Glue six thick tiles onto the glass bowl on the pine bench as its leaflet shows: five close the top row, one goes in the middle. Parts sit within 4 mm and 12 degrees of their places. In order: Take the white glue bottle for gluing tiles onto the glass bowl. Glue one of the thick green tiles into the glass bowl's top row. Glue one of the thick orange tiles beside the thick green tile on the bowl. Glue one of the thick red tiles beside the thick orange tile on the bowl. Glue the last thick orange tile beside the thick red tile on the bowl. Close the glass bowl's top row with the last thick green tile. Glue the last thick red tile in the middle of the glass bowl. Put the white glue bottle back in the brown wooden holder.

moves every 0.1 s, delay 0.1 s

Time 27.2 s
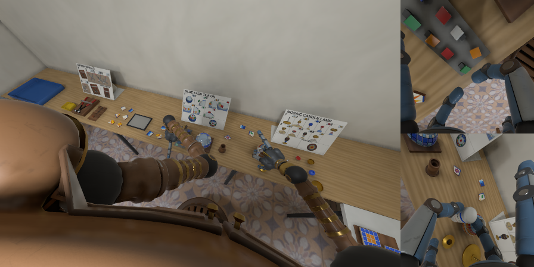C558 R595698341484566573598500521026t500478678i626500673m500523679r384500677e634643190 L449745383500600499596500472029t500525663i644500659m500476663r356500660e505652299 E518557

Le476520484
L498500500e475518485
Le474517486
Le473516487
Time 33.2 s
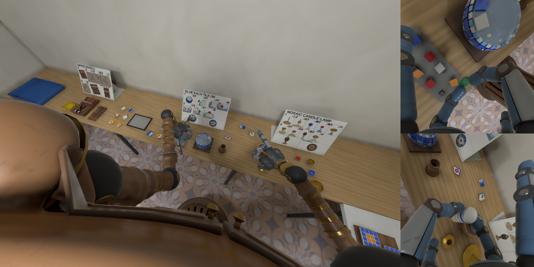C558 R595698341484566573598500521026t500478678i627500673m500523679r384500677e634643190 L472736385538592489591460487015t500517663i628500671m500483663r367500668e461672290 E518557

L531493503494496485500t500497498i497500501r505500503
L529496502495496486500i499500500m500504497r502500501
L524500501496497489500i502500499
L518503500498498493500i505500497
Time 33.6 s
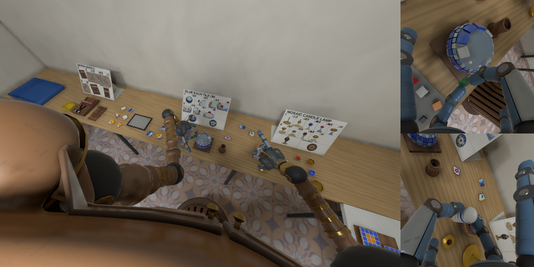C558 R595698341484566573598500521026t500478678i627500673m500523679r384500677e634643190 L486733387559580484580440497015t500517663i624500673m500482663r372500671e466669296 E518557

L509503500499499496500i505500497m500504498r498500499
hold
L499499499
Li502500499m500504497r499500499
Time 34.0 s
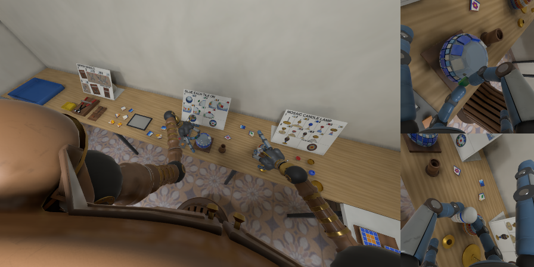C558 R595698341484566573598500521026t500478678i627500673m500523679r384500677e634643190 L492734387564575483576435500015t500517663i629500670m500482663r370500670e467669297 E518557

hold
hold
L498500500
hold
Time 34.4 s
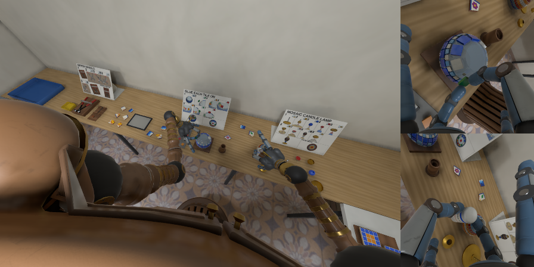C558 R595698341484566573598500521026t500478678i627500673m500523679r384500677e634643190 L492734387564575483576435500015t500517663i632500668m500482663r369500669e467669297 E518557

L498499500
hold
hold
hold
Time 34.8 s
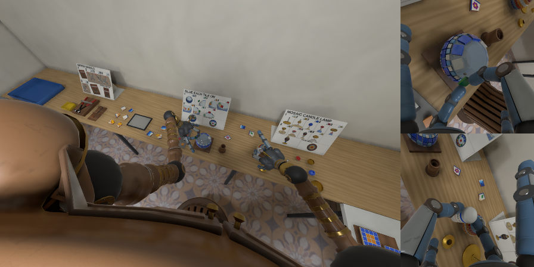C558 R595698341484566573598500521026t500478678i627500673m500523679r384500677e634643190 L491734387564575483576435500015t500517663i632500668m500482663r369500669e467669297 E518557

L504503499
L509506500500500499500
L508505500
L504503500
L501502499
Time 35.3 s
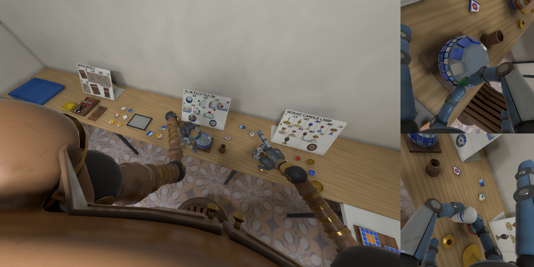C558 R595698341484566573598500521026t500478678i627500673m500523679r384500677e634643190 L495736387565574483575434500015t500517663i632500669m500482663r369500669e468668298 E518557

L501501499
L501501499
L501501499t500499499m500505497
L501501499
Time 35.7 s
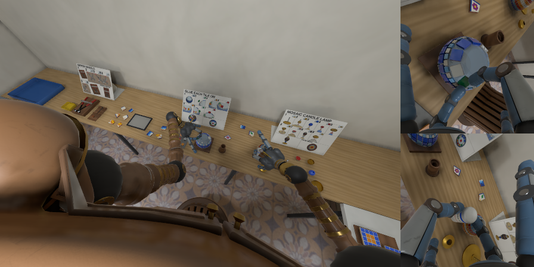C558 R595698341484566573598500521026t500478678i627500673m500523679r384500677e634643190 L495737387565574483575434500015t500517662i632500669m500482663r369500669e468668298 E518557

Lt500499500m500504498
Lt500499500m500501499
L500500499t500501500m500499500
Lm500498500
hold
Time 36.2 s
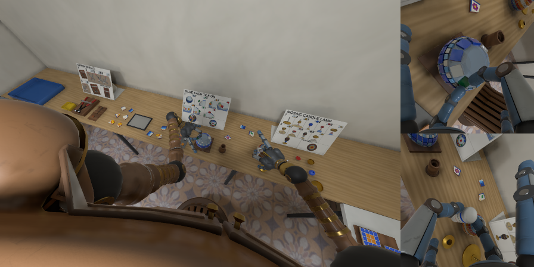C558 R595698341484566573598500521026t500478678i627500673m500523679r384500677e634643190 L496737387565574483575434500016t500517662i632500669m500482663r369500669e468668298 E518557

Lt500501500
hold
hold
Lm500498502
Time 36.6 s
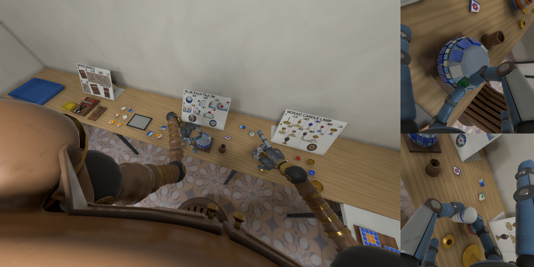C558 R595698341484566573598500521026t500478678i627500673m500523679r384500677e634643190 L496737387565574483576434500018t500518662i632500669m500481662r369500669e468668298 E518557

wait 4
Lm500497502
hold
Lm500497503
hold
Lt500503500m500493503
L498500499t500506500i506500496m500490502r494500496
Rm499486493 L497499499i510500493m500489502r490500493
L495497499i511500492m500491502r489500492
L493494500i508500493m500498500r492500493
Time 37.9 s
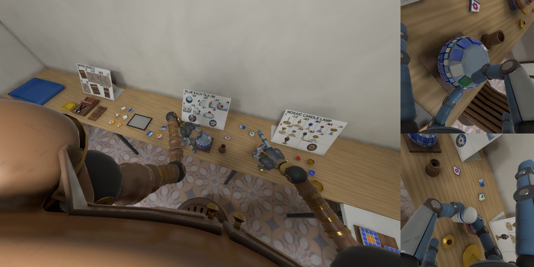C558 R595698341484566573598500521026t500478678i627500673m500523679r384500677e634643190 L495737387565574483576434500032t500524662i639500664m500472664r361500664e468668298 E518557

L489491500i505500496m500503499r495500495
L486488499501501500500i503500497m500505498r497500497
L484487499503504504500t500500501i505500496r497500497
L484487499505508509500r497500497
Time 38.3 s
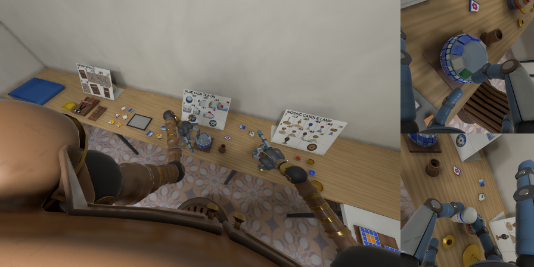C558 R595698341484566573598500521026t500478678i627500673m499523679r384500677e634643190 L490733387564575484576435498031t500524662i643500660m500474663r359500662e467669297 E518557

L482491498507510512500i503500497
L478497497507511513500i501500499r497500497
L477502496507512513500r497500497
L478504497508512513500r497500497
